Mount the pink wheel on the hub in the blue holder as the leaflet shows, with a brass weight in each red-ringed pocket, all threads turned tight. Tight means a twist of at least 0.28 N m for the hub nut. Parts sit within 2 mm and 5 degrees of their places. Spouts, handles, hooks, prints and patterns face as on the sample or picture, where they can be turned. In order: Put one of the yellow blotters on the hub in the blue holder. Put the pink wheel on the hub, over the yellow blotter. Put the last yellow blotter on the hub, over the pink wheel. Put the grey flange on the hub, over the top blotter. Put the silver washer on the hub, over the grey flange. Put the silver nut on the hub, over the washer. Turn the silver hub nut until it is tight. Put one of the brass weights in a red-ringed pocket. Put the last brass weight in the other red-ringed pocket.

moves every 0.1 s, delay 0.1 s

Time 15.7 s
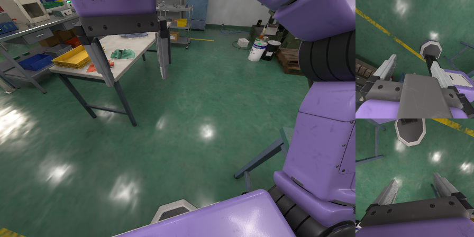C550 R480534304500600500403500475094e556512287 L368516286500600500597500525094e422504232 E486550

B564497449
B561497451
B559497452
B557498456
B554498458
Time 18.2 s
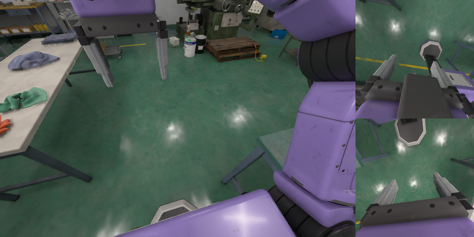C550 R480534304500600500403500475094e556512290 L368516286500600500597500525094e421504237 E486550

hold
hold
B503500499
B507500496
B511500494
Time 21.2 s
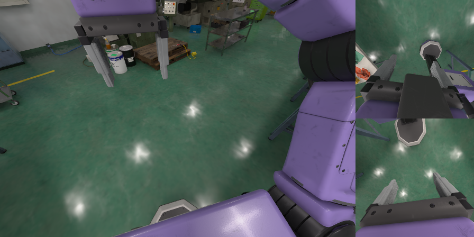C550 R480533304500600500403500475094e556512287 L368516286500600500597500525094e423504232 E486550

B577497457
B577497458
B577497457
B576496457
B575497458
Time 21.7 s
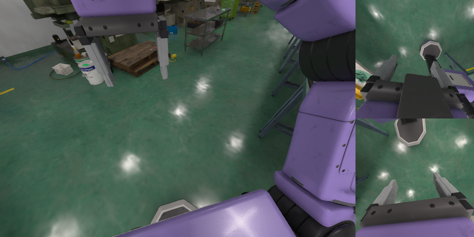C550 R480533304500600500403500475094e556512290 L368516286500600500597500525094e422504237 E486550

B573497459
B572497460
B570497460
B569497462
B566497463
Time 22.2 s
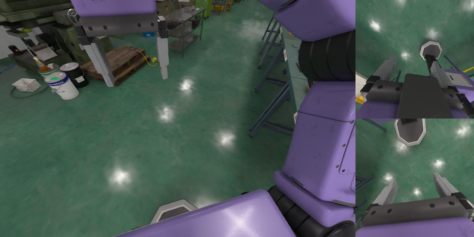C550 R480533304500600500403500475094e556512290 L368516286500600500597500525094e422504237 E486550

B564497465
B561498468
B559498470
B556498470
B553498471
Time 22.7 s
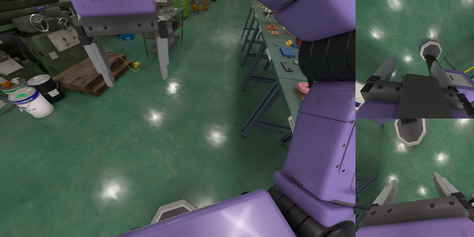C550 R480534304500600500403500475094e556512288 L368516286500600500597500525094e422504233 E486550

B549499475
B546499477
B543499478
B539499479
B535499483
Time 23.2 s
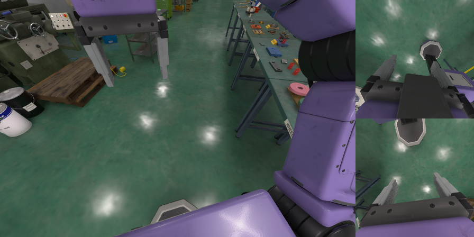C550 R480534304500600500403500475094e556512290 L368516286500600500597500525094e422504237 E486550

R500500499 L500499498 B531499485
L500499497 B527500487
B523500490
B519500491
B514500492
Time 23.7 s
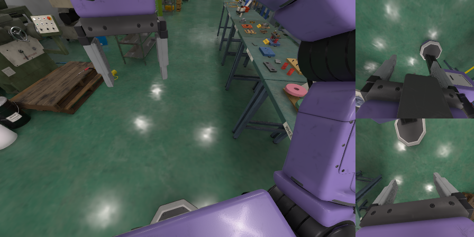C550 R480534304500600500403500475094e556512289 L368516286500600500597500525094e422504235 E486550

B510500494
R501499498 B506500495
hold
B502500494
B505500489
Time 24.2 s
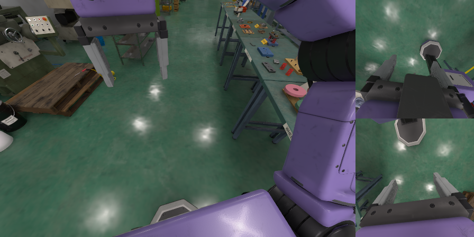C550 R480534304500600500403500475094e556512290 L368516286500600500597500525094e421504237 E486550

B509500483
B512500478
L501501504 B514500473
B517499467
L501500500 B521499462
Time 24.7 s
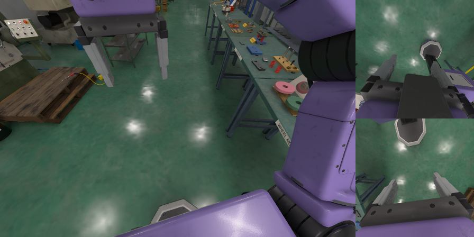C550 R480534304500600500403500475094e555512290 L368516286500600500597500525094e422504235 E486550

B524499458
L501500503 B526499454
R501501502 B528499447
B531498442
B534498437
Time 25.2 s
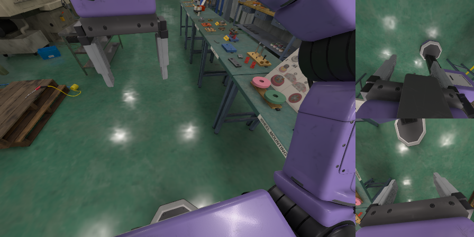C550 R480534304500600500403500475094e556512290 L368516286500600500597500525094e422504237 E486550

L502499501 B536498434
B537498431
B539497426
B541497422
L502499501 B542497420
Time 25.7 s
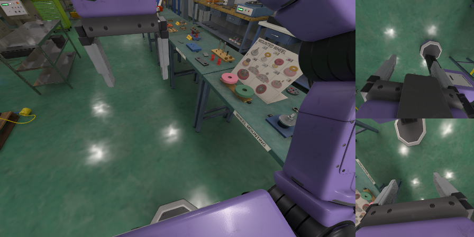C550 R480534304500600500403500475094e557512290 L368516286500600500597500525094e422504237 E486550

B543496419
B544496416
B545496416
B546496416
B546496414
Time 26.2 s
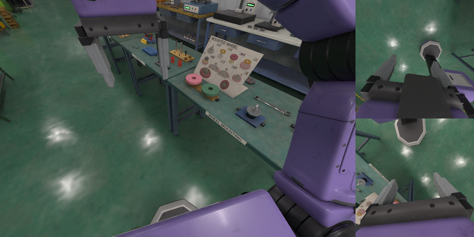C550 R480534304500600500403500475094e555512289 L368516286500600500597500525094e422504232 E486550

B546496414
B546496414
B546496415
B545496415
B544496417
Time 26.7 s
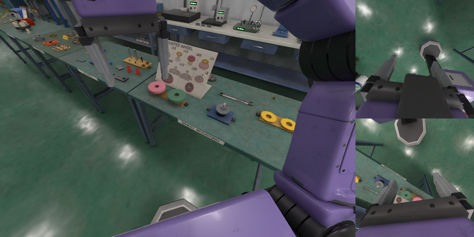C550 R480534304500600500403500475094e555512289 L368516286500600500597500525094e422504232 E486550

B543496419
B542496422
B540496426
B538496430
B537496434
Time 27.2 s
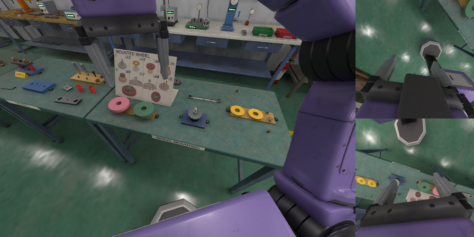C550 R480534304500600500403500475094e555512289 L368516286500600500597500525094e422504233 E486550

B535497439
B533497444
B530497448
L500500498 B528498453
B525498460
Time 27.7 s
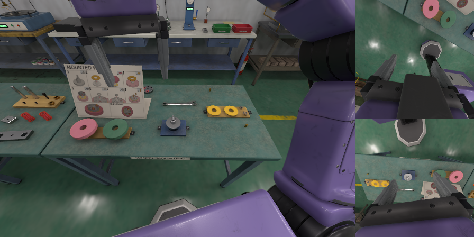C550 R480534304500600500403500475094e555512290 L368516286500600500597500525094e422504234 E486550

L500499497 B522498464
B519498469
B517499474
B514499479
R499499499 B510499484
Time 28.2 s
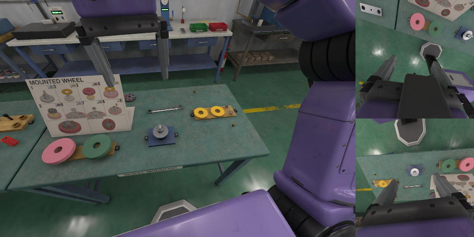C550 R480534304500600500403500475094e556512290 L368516286500600500597500525094e421504235 E486550

L499500498 B507499488
B504499492
hold
R500500499
hold
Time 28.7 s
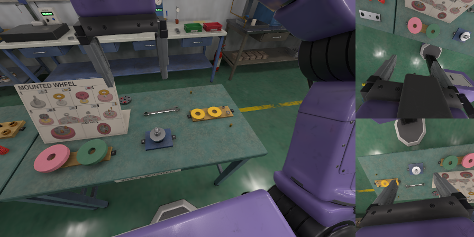C550 R480533304500600500403500475094e556512290 L368516286500600500597500525094e421504237 E486550

hold
hold
hold
hold
hold
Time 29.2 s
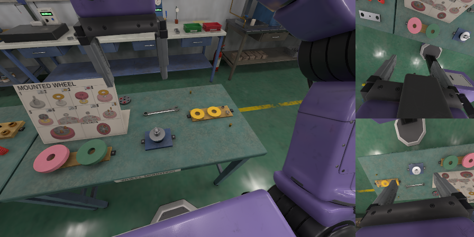C550 R480534304500600500403500475094e556512290 L368516286500600500597500525094e421504237 E486550

R503505503500505500500 L500508501501501496500 B500500500
R506511508500511500500 L499518504501502491493
R511520516500519500500 L498533507502503485500
R514527522500526500500 L497544510502504479494
R518533527500532500500 L497554510504505474500
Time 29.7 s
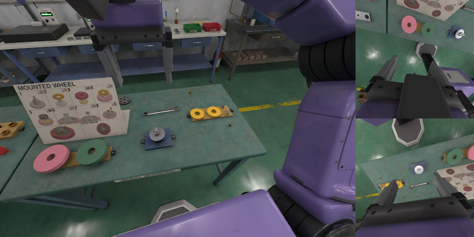C550 R483539308500600500400500492094e558513293 L368524288513599502597487522081e418504237 E486550

R520536529500535500500 L497558510506504472494
R521537529500537500500 L497559508508502471500e466515497
R522538529500538500500 L498559507509499470493e465518497
R522538529500538500500 L498558505510496470500e465520495
R522538530500538500500 L497558505511493471493e466521493
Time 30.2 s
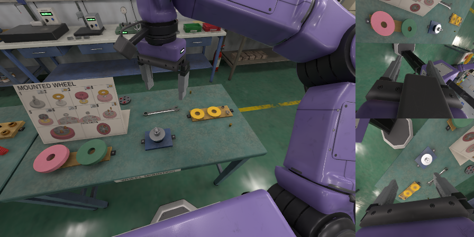C550 R492556321500600500412500548094e570522301 L366551292557582511580442514068e403510235 E486550

R521538529500538500500 L496557503512489472500e467523491
R521538529500538500500 L494557501513486473493e468525490
R522538529500537500500 L492557499513482475500
R522538530500537499500 L489556497512479477493e473526490
R522538530500538499500 L486556494511476480500e477525491
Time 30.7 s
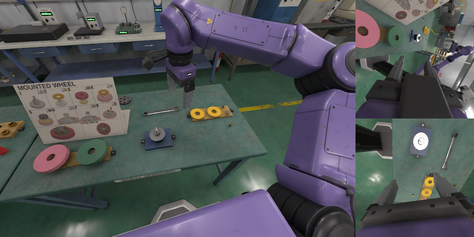C550 R502574335500600500456500590094e580532307 L364578293580545539544411512047e388522231 E486550

R522538530501538500500 L484555492509473483493e481523495
R522538529501538500500 L481555488508471486500e484521494
R522538529500537500500 L480553485506470489495
R522538529500537500500 L480550482504470492500
R521538530500537500500 L481544482502473494500
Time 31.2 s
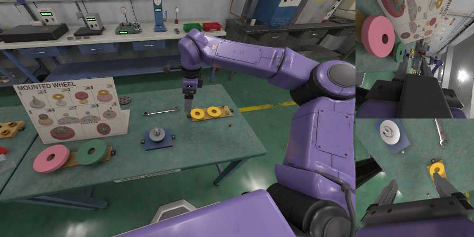C550 R512592349500600499516501599094e586542310 L355604288562518576515402511035e378534227 E486550

R521538530501538500500 L486534485501479496500
R522538530501538500500 L490523490500486497500
R522538530501538500500 L495511495500493499500
R522538529500537500500 L498504498500498500497
R522538529500537500500 L500500500500500500497
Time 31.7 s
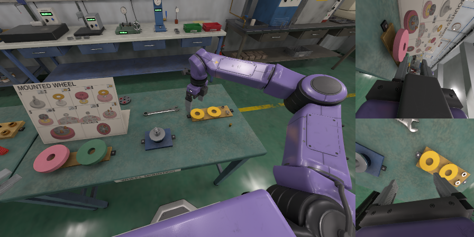C550 R522610363500600500570500571094e589552312 L350617282541514590506401513034e374540222 E486550

R521538529500537500500
R518536525501534500500
R514533520501529500500
R509527512501520500500
R504520506500512500500
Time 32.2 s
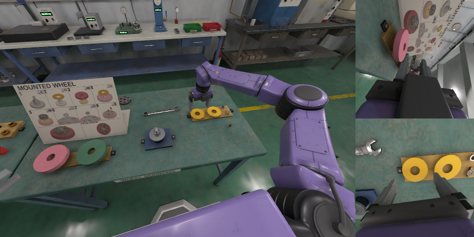C550 R531627375500600500597500524094e589561315 L350617282541514590506401513032e374540222 E486550

R501512501
hold
hold
hold
hold
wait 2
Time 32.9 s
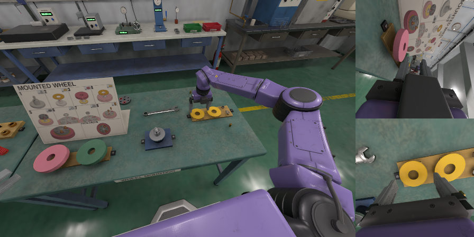C550 R532631376500600500598500517094e589564315 L350617282541514590506401513032e374540222 E486550

R499506501
R497513501
R497518501
R497518500
R499516500
R499513500501500500500
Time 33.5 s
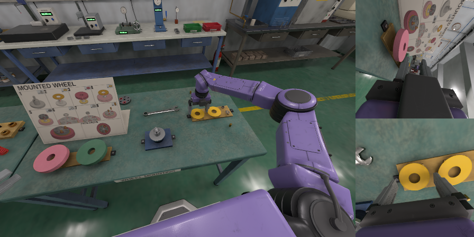C550 R531636376500600500598500517094e587566316 L350617282541514590506401513032e374540222 E486550

R500508500
hold
hold
hold
R500500500500500500488
hold
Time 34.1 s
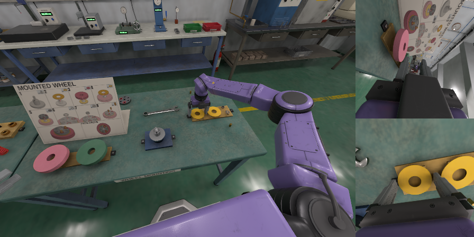C550 R530640376500600500598500517094e587568316 L350617282541514590506401513032e374540222 E486550

hold
hold
hold
hold
R500491499500499500500
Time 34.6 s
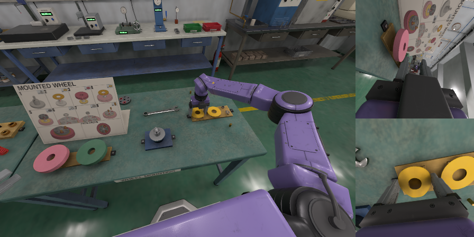C550 R530640376500600500598500517082e587568316 L350617282541514590506401513032e374540222 E486550

R499481498500497500500e502494499
R494466495500491500500e502488498
R487458490500484500500
R477454483500477500500
R467458475500472499500
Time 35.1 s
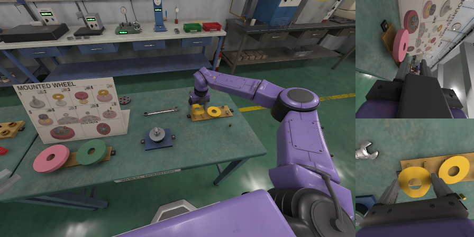C550 R529632375500600500597500525082e588564316 L350617282541514590506401513032e374540222 E486550

R458470468499470499500
R452481463499470500500
R449489461499470500500
R449491461500470500500
R450492461500471500500
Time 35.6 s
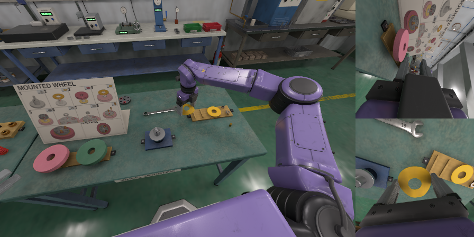C550 R509616360500600500573500569082e581555317 L350617282541514590506401513032e374540222 E486550

R449492461500471500500
R449491461499471501500
R450491462499471501500
R454491465499473501500
R461493469500475500500
